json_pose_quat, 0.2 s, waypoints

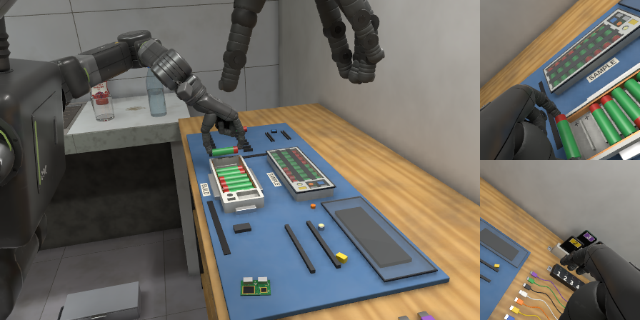R 445 -339 338, 0 0 -100, 100 0 0, 96, tips 15 -12 123, 21 106 124, 4 106 125, -13 107 122, -28 104 102. L 453 172 65, 0 0 -100, -100 0 0, 40, tips 15 -10 124, 14 -85 125, 6 -45 63, -10 -42 56, -22 -42 51. Base. Camera 330 -665 407, 17 90 -41, 98 -21 -5
{"right": {"position": [0.445, -0.339, 0.338], "rotation": [0.001, -0.707, -0.707, 0.000], "gripper": 0.096, "thumb": [0.015, -0.012, 0.123], "index": [0.021, 0.106, 0.124], "middle": [0.004, 0.106, 0.125], "ring": [-0.013, 0.107, 0.122], "little": [-0.028, 0.104, 0.102]}, "left": {"position": [0.453, 0.172, 0.065], "rotation": [0.000, 0.707, -0.707, -0.001], "gripper": 0.040, "thumb": [0.015, -0.010, 0.124], "index": [0.014, -0.085, 0.125], "middle": [0.006, -0.045, 0.063], "ring": [-0.010, -0.042, 0.056], "little": [-0.022, -0.042, 0.051]}, "base": [0.000, 0.000, 0.000]}

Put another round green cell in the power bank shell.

{"right": {"position": [0.445, -0.340, 0.338]}, "left": {"position": [0.456, 0.144, 0.059], "rotation": [0.001, 0.707, -0.707, 0.001], "gripper": 0.025, "thumb": [0.015, -0.022, 0.123], "index": [0.015, -0.073, 0.124], "ring": [-0.010, -0.043, 0.056], "little": [-0.022, -0.042, 0.050]}}
